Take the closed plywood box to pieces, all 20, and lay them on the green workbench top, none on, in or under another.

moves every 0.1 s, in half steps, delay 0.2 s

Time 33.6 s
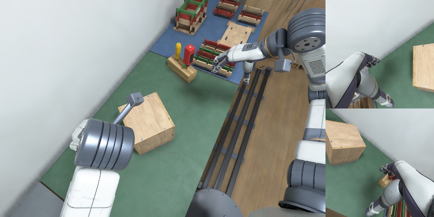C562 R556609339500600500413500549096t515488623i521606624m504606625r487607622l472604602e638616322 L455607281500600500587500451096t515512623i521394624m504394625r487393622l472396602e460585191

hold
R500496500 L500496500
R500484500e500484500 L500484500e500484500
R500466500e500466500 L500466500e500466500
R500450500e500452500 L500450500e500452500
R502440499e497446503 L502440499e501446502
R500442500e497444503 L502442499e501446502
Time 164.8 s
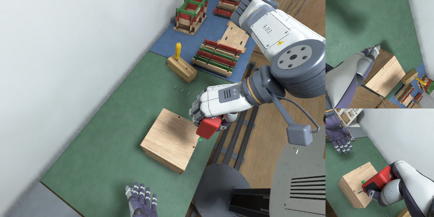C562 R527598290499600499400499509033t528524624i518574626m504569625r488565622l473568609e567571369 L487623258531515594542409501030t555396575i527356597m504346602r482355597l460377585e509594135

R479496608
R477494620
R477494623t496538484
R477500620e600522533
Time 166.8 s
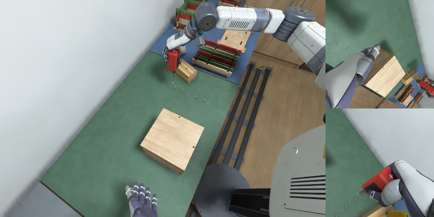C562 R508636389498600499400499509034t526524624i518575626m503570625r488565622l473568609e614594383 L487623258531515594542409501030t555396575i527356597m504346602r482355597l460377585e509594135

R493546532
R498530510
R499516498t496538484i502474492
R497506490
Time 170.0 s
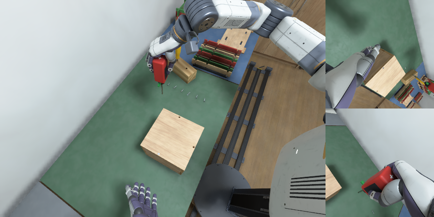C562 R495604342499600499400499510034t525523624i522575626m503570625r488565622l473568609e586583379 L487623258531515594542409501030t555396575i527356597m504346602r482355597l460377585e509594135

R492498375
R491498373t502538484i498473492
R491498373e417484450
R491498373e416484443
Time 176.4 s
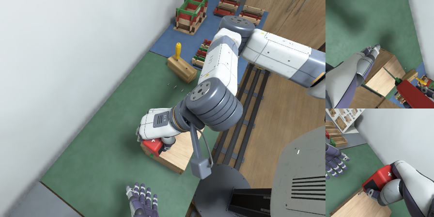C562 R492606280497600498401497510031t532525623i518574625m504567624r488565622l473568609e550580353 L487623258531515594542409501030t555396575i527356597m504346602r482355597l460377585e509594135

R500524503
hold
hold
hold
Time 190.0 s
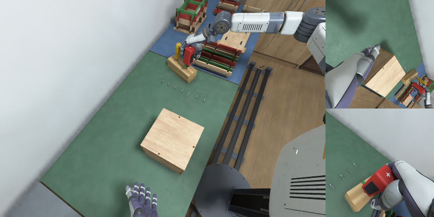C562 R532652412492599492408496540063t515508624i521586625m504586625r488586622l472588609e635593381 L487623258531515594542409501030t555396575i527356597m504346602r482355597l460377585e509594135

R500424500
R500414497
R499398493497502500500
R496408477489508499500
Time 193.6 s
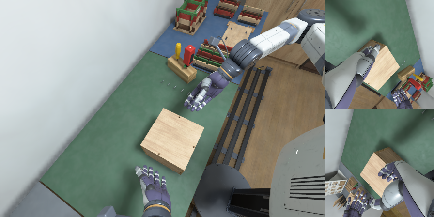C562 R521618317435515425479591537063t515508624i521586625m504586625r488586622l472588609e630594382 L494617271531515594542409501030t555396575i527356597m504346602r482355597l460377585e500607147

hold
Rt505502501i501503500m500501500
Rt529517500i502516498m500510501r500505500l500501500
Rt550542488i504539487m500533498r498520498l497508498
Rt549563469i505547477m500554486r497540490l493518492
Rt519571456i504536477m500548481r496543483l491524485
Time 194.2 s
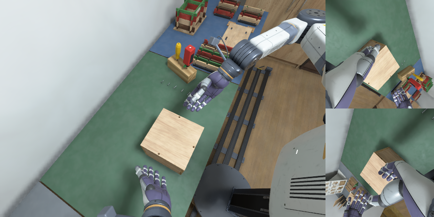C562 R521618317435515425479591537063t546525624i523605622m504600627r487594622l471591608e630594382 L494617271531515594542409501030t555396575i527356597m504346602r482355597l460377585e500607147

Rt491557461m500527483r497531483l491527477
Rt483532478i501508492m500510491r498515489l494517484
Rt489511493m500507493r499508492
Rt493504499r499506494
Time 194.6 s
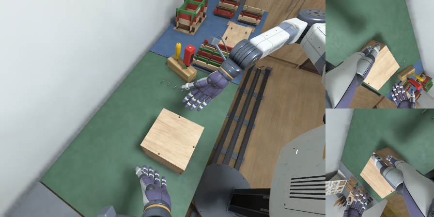C562 R521618317435515425479591537030t563600575i527642599m504648607r483638604l461620589e630594382 L494617271531515594542409501030t555396575i527356597m504346602r482355597l460377585e500607147

R497508497 L504508507
R494520490m500501499 L510522518
R487532482 L516534528
R482538476t501500500 L520540536
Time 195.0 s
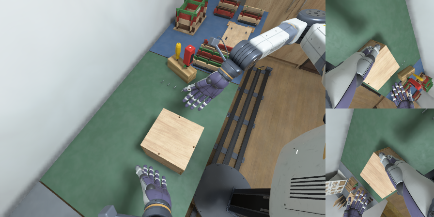C562 R521619316435515425479591537030t556604574i527644597m504653602r482644598l460620589e629595381 L495619272532515594542409501030t555396575i527356597m504346602r482355597l460377585e500608148

R481534472 L521534537
R484522472t499500500 L520522536
R486508475t497501500 L516508528
R489502478t496501500 L514502522
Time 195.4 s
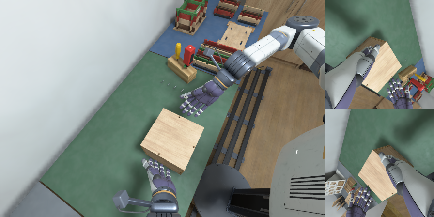C562 R517625311435515425479591536030t557603574i527644597m504653602r482645598l460620589e623601381 L499625279532515594541409501030t555396575i527356597m504346602r482355597l460377585e499616155

R489500481t499501500 L511500519
R490500482 L511500519
R490500485 L509500516m500501501
R494500490 L508498512m500502502
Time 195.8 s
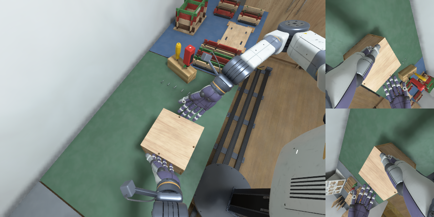C562 R515625307435516426479590538030t555604574i527644597m504655600r482646595l460620589e618604381 L501625283531516594542409502031t555396575i527356597m505344599r483353595l460377585e497619160

R496494493 L505494509r500503504
R498486494496498501500m499496504 L502486506m499504504
R498476494m499496505r499497504 L504476505r500505506
R498466494m500496505r500496505 L505466503m499505505
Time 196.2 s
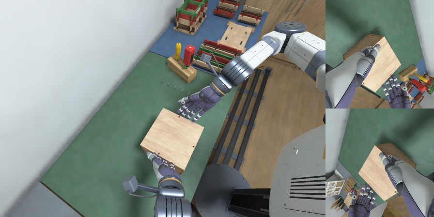C562 R515625307435517426480590538031t555604574i527644597m504656598r482648594l460620589e616604381 L501625284531517594542410503031t555396575i527356597m505343598r483352593l460377585e496620162

R499466493r500495506 L505466503m499504504r500505506
R499472493m500494507r500494507 L504474505m499504505r500506507
R498484494m500494508r500494508 L502484506m499503504r500507508
Rm500493508r500493508 Lm500504505
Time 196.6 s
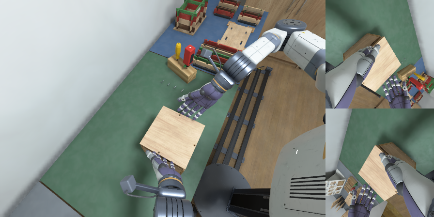C562 R515619307435518426481590538031t555604574i527644597m504656599r482647594l460620589e615602381 L501619283531518594543410503031t555396575i527356597m504344598r482353594l460377585e494618163

Rm500494507l500503497 Lm500505506r500508509
Rr500493508 Lm500505507
Rm500494507r500494506 Lm500506507r500509510
Rr500494507 Lm500508509
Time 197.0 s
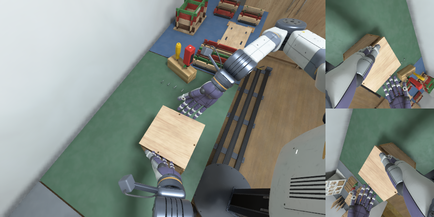C562 R515619307435518426481590539030t555604574i527644597m504655600r482646596l460622586e615602381 L501619283531518593543410503031t555396575i527356597m504344599r482353595l460377585e494617163

Rl500501499 Lr500509510
R498496491m500494507r500492508 Lm500507508r500509509
Rr500493507 Lm500507508
R494496490r500493508 L504496505
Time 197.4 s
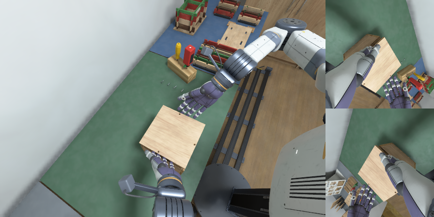C562 R515619307435518426481590539030t555604574i527644597m505655600r483647596l460623585e615602381 L501619283530518593543410504030t555396575i527356597m504346601r482355597l460377585e494617163

R476496481r500492509e473506497 L486496499e504490483
R451496474m500493507 L460496490
R421496463r499491509 L429498479
R400496454m499492508 L409498470m499506506
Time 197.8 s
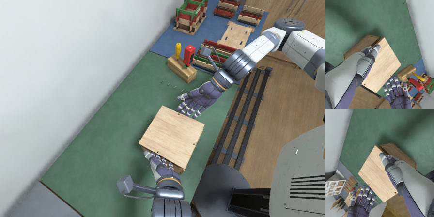C562 R511619306435518426481590539030t555604574i527644597m505655600r483646596l460623585e610602381 L498619282530519593543410504030t555396575i527356597m505347602r482356598l460377585e494615161

R386496448m499491509r499491509 L395498467
R383496447 L391498465r500507507
R382496446e386516453 L392496464
R383496447m500491508r500492508 L393496465
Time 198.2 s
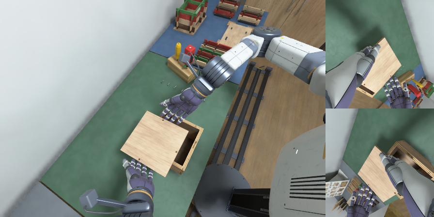C562 R489619298435519426481590539029t555604574i527644597m504653602r482645597l460623585e589607375 L476619274531519593543410504030t555396575i527356597m504346602r482355597l460377585e496610154

R383496447m500491508 L393494465
R383494447m500491509 L392496466
R382496446m500491509 L392496466
R382496446e412496428 L392500466
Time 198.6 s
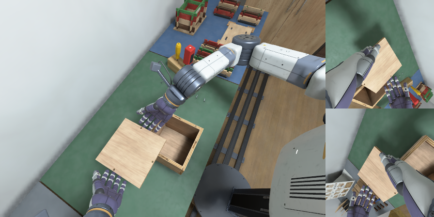C562 R471619291435519426481590539029t555604574i527644597m504652602r482644598l460623585e570607365 L457619267531519593543410504030t555396575i527356597m504346602r482355597l460377585e495608154

R388510446e420498426 L396512468
R394528451m500491509r501493507e433506426 L404530472
R412558457e450522430 L421558478
R429580463 L437582485
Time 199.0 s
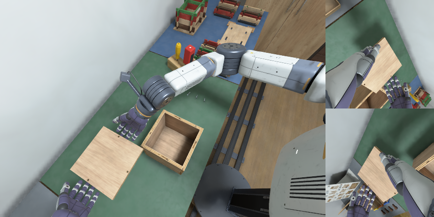C562 R450622284436519426481590539029t555604574i527644597m504652603r482644599l460623585e554606352 L436622259531519593543410504030t555396575i527356597m504346602r482355597l460377585e492609159

R439596466m500492508 L447598488
R440600467m499493508 L450602488m500507507r500507508
R440600467m499493507 L448604489
R442598466m499494506r499494506e469522418 L448602489
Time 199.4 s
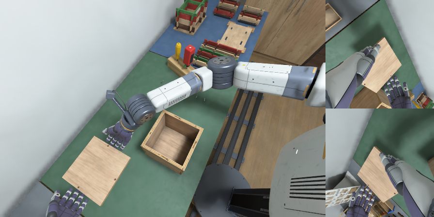C562 R438639279436519426481590539029t555604574i527644597m505652603r483643599l460623585e548612340 L424638254531518593543410504030t555396575i527356597m504346602r482355598l460377585e491615166

R444594466e462502416 L452598491r500506506
R447586469m499495506r499495506e461492409 L458590494
R461570476e469498415 L472574498
R474552482m500494506r500495506e483508428 L484556503m499506507
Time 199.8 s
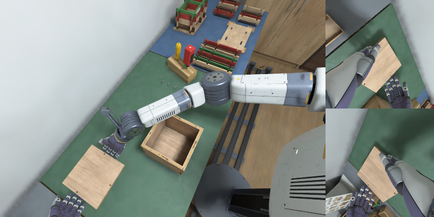C562 R428658275436518426481590539029t555604574i527644597m504653602r482644598l460623585e542613325 L414658250531518593543410504030t555396575i527356597m505347602r482355598l460377585e488619177

R488538486m500495505e493514446 L498544507
R497532487m500495505r500493507 L503536510
R500518487m500494506 L506520510
R500508487m499494506 L503506510
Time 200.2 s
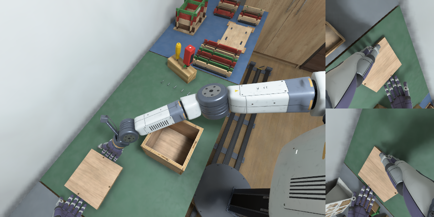C562 R425668274435518426481590539029t555604574i527644597m505653602r483645598l460623585e539615314 L411668249531518593543410503030t555396575i527356597m505347602r482356598l460377585e487620185

Rr499495505 Lm499506506
Rr498496504 L502504511
Rm498496504 Lm498506505
R502502496m497497504r498497503 L498504501m498505505
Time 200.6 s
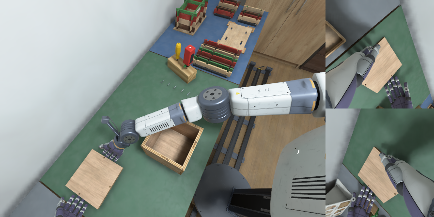C562 R425668275435519426482590540028t555604574i527644597m506651604r484643599l460623585e539614312 L411668249530519593543410504029t555396575i527356597m505347603r483356599l460377585e487620186

R510502512 L488502486r499504505
R517484523m497498503r497497502 L486484481m498505505r499503504
R519454528m497500500r498499501 L491450484r500503503
R527438543494498500500m499501498r500503497 L514436507499500496500m500497497r500497496
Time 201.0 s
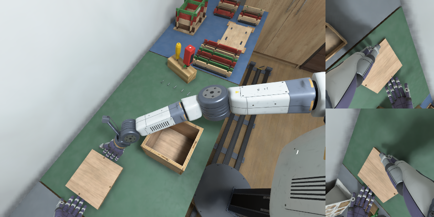C562 R426667277435517426480591538028t555604574i527644597m503650607r481640602l460623585e541616318 L409667247531516594542409502027t555396575i527356597m503353608r482360603l460377585e485618188

R545450567496498493500m501504495r501504496e529478601 L545452543492500491500m501494495r500495494
R559480589498498486500m502504495e542484601 L571484576487502488500m501495495e517512462
R563496604497498484500e549490597 L580500592485504486500
R563504607496496483500m501503496e553496583 L581506594484504487500
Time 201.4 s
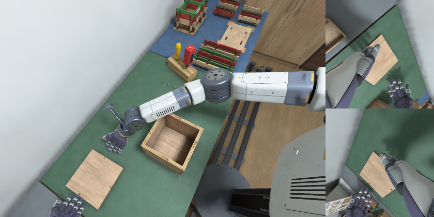C562 R433659287436519425484592536028t555604574i527644597m504650606r482644598l460623585e546612336 L416659253532519593538408506030t555396575i527356597m504347603r482356598l460377585e488619180

R564504606496496483500e554496578 L582508593484504487500m500501500
R565504603497496481500 L584506586483504486500m500501500
R566504604498496483500 L590504581481504484500m500496495
R564504606498496483500 L598502571480504483500
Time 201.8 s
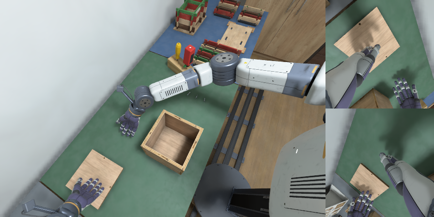C562 R446660307440524424494594534028t555604574i527644597m505650607r482644598l460623585e556611352 L432661271536526589530406515027t555396575i527356597m504352609r482355598l460377585e488620180

R565506603498496483500 L606500556479504481500
R568504600497498481500e548486546 L613498540477504480500
R575504594497496479500e549482545 L619494522475506480500
R588502572496496477500e553480547 L620494508475506480500
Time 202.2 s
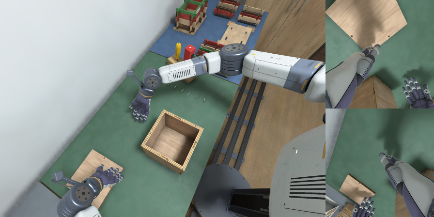C562 R458661327445530422505594533028t555604574i527644597m505650607r482644598l460623585e566610361 L452661282542534584519406528028t555396575i527356597m504350606r482355598l460377585e488621182

R601500537496496474500 L620492502475506480500
R611496500496496471500 L619492500475506480500
R610494466495494470500 L618492499475506480500
R605492444496494471500 L601494500479504481500
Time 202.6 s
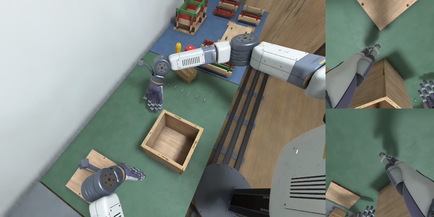C562 R477661336452536420520593531028t555604574i527644597m505650607r482644598l460623585e577606370 L475660283549542576509410543028t555396575i527356597m504350606r482355598l460377585e489621182

R600492435496496471500 L577496500484504485500
R599494434496496474500e540484521 L548498501491504489500
R596494436496496474500
R582494442496496477500
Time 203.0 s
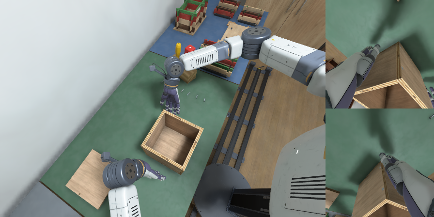C562 R497660325461542418536589529028t555604574i527644597m505650607r482644598l460623585e587604375 L491659282555545570501415553028t555396575i527356597m504350606r482355598l460377585e489623183

R564496455497496481500
R539498472
R518500487499498496500
hold
